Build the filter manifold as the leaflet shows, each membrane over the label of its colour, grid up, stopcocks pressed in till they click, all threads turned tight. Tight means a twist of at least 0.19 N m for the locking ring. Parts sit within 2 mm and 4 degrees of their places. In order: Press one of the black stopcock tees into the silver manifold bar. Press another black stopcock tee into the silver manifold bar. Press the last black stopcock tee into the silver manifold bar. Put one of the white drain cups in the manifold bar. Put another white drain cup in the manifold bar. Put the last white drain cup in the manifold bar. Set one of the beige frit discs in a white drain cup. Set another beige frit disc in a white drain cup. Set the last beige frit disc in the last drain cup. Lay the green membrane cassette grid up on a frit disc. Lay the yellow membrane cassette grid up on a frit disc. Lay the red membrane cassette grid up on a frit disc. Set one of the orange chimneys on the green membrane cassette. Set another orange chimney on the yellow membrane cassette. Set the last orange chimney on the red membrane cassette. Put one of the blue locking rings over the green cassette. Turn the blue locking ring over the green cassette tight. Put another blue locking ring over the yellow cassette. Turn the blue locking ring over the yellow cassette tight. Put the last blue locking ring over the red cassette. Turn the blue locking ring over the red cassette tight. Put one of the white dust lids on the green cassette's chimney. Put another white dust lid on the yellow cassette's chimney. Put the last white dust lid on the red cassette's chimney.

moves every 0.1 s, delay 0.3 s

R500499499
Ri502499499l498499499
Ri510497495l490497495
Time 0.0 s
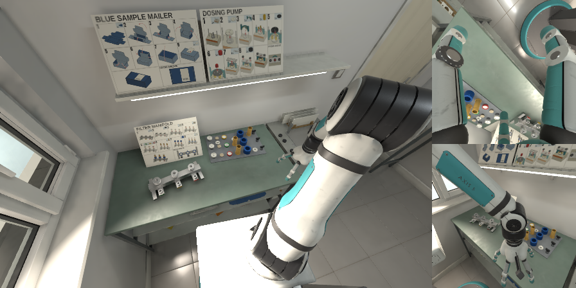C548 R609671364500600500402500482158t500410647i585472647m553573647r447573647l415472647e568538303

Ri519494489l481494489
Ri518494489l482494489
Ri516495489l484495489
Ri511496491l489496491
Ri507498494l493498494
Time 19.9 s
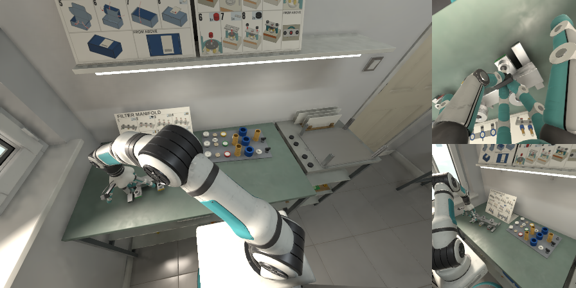C548 R405676337500600500461500592009t500488647i598468641m507510647r493510647l402468641e485561300

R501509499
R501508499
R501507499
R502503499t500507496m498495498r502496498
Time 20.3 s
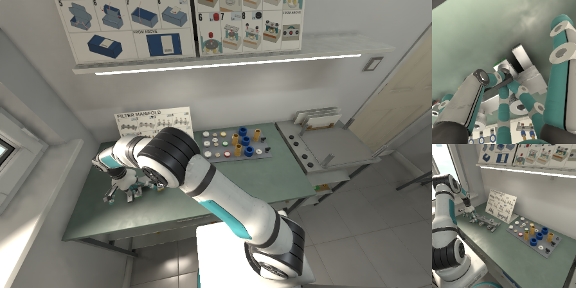C548 R405681337500600500461500592009t500488647i598468641m507510647r493510647l402468641e483563301

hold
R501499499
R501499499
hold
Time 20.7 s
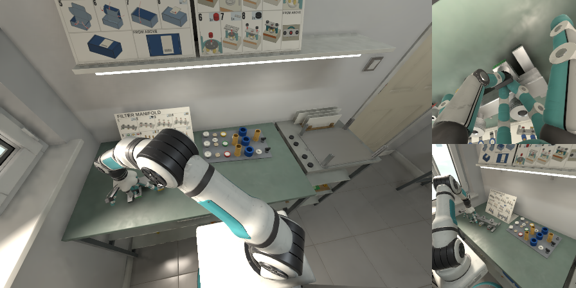C548 R404683337500600500461500592009t500489647i598468641m507511647r493510647l402468641e482565301

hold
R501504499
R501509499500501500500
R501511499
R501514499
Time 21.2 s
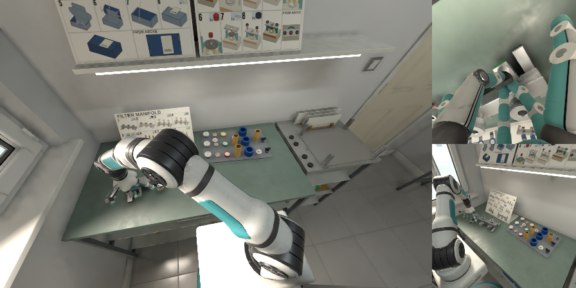C548 R404683337500600500461500592009t500489647i598468641m507511647r493510647l402468641e482565302

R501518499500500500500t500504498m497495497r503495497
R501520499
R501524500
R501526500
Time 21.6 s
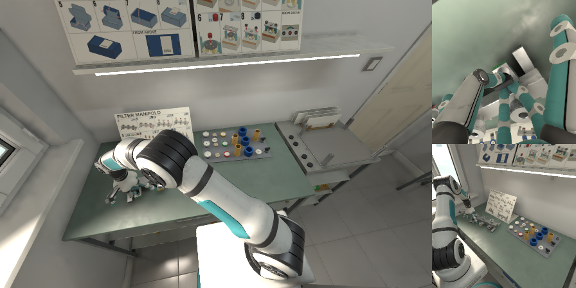C548 R403685338500600500462500593008t500490645i598468641m507511647r493511647l402468641e481566302

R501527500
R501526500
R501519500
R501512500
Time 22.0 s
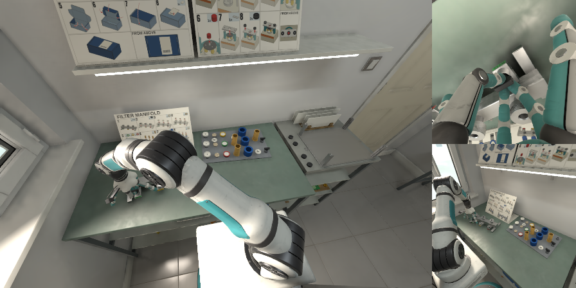C548 R402685338499600500462499593008t500490644i598468641m506511647r493511646l402468641e479567303

R501504500
R501498499
R501496499
R501494499
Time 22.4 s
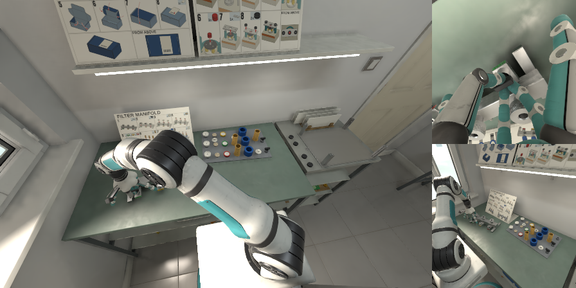C548 R403684338500600500462500593008t500490645i598468641m507511647r493511646l402468641e481566302

hold
hold
Rt500506497m498495498r503495498
hold
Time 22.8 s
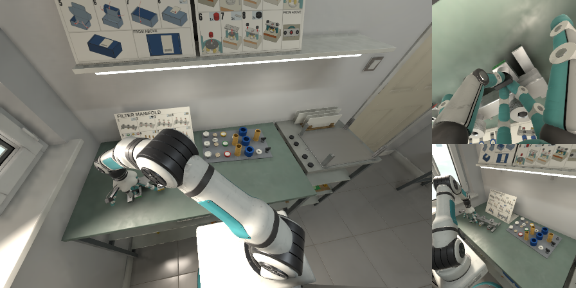C548 R404683337500600500462500593009t500488646i598468641m506511647r493511647l402468641e483565301

Rt500505498m499496498r502496498
Rt500501499m499499499r501499499
Rt500499500m500500499r500500499
Rr499500499
Rt500499500m501500500r499500500
Rt500499500m501501500r499501500
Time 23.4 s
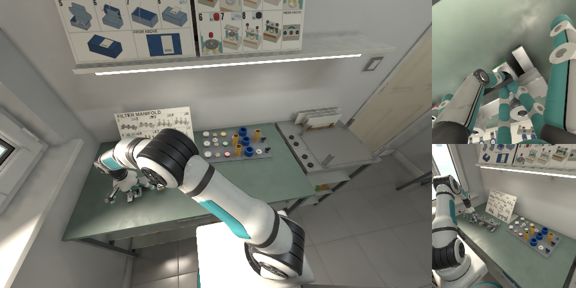C548 R405683337500600500462500593010t500489647i598468641m507512648r493512648l402468641e483564301

Rt500497500m502503500r498502500
Rt500494500i505498497m504504499r497504499l495498497
Ri510497493l490497493
Ri511496492m502501500r498502500l489496492
R502498500i509497493m501500500l491497493
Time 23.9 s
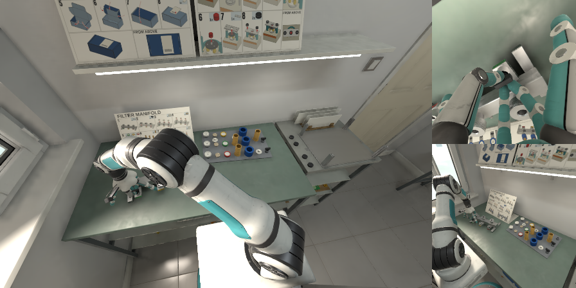C548 R404683337500600500462500593016t500485647i598468641m508514647r491513647l402468641e483564301

R502490500t500497500i506498495m502502500r498502500l494498495
R502480500i503499497l497499497
R506476501m501501500r499501500
R513478503i502500498l498500498
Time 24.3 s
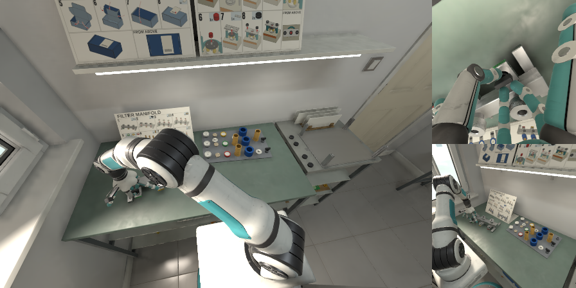C548 R405683337500600500462500593023t500481647i610464632m511516647r488516647l390464632e483564301

R525484509500501500500i503499497l497499497
R538491514
R547496518500501500500
R551497520500502500500
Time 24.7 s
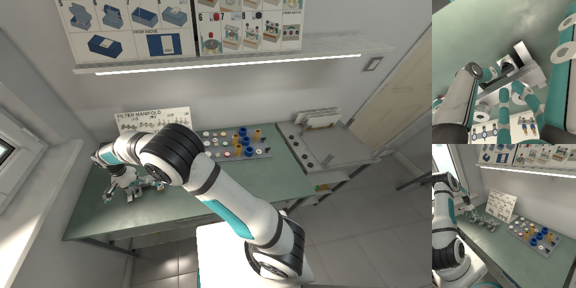C548 R407674338500600500462500593027t500479647i610464632m512517647r487518647l390464632e487559300

R553497521500502500500
R553497521500502499500
R553498520500502499500
R553498520500502500500
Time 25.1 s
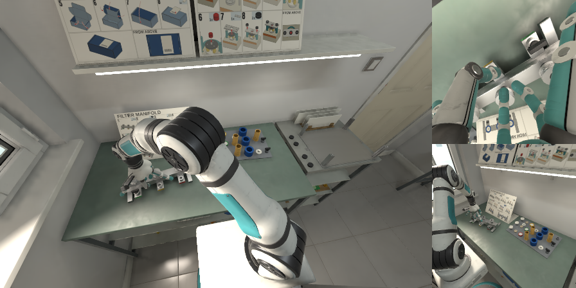C548 R425672346499600500464500593027t500478647i611464631m512517647r487517647l389464630e497551302

R554498520500502500500
R553498521501502499500
R553499521501502499500
R553500521
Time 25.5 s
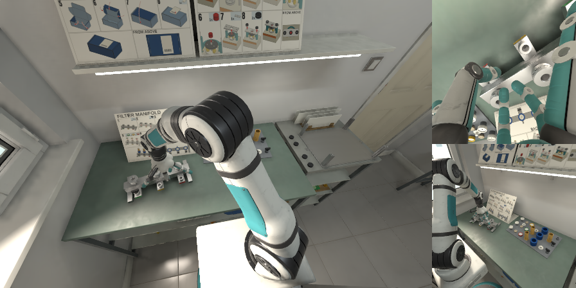C548 R448672355499600500467500594027t500478647i611464630m512517647r487517647l389464630e509544304

R553499520500502500500
R553499520
R553499521500502499500
R553500520500502499500
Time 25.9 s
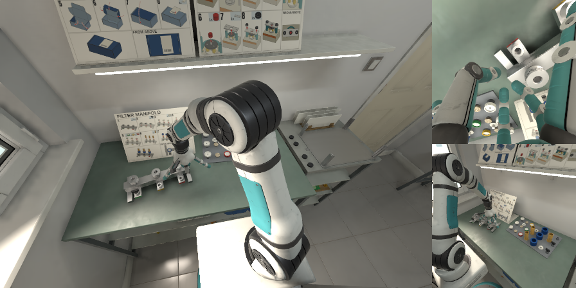C548 R470671365499600500469500595027t500478647i611464630m512517647r487517647l389464630e519540306

R553500520501502499500
R553499520501502499500
R553499521500502499500
R553499521500502500500
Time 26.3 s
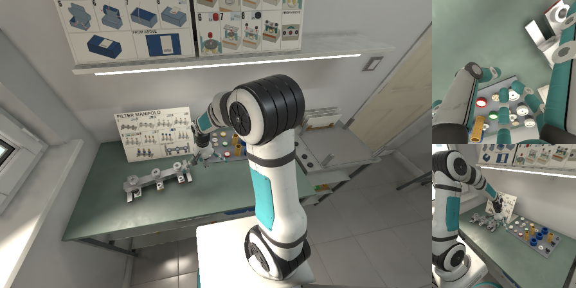C548 R493672374499600499472500596027t500478647i611464630m512517647r487517647l389464630e528539308

R553500521500502500500
R553500521501502499500
R553500521501502499500
R553499520
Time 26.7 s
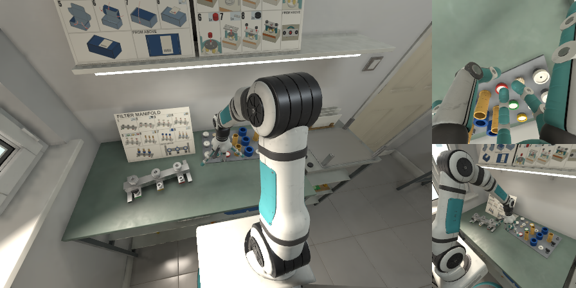C548 R515672383499600500475500597027t500478647i611464630m512517647r487517647l389464630e536539312

R553499520500502499500
R553500520500502499500
R553501521500502500500
R553502521500502500500
